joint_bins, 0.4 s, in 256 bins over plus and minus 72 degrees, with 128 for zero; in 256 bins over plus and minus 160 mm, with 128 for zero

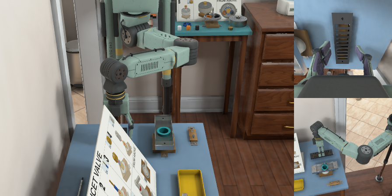R joints -42 96 83 88 -95 -97 -52, 785 -22 880, 0 0 -100, 9 -100 0, 72. Torso joints 618. Base. Camera 1890 156 1674, -86 -6 -51, -6 100 -1

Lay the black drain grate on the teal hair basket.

128 127 128 128 129 128 128 140 128 128 128 128
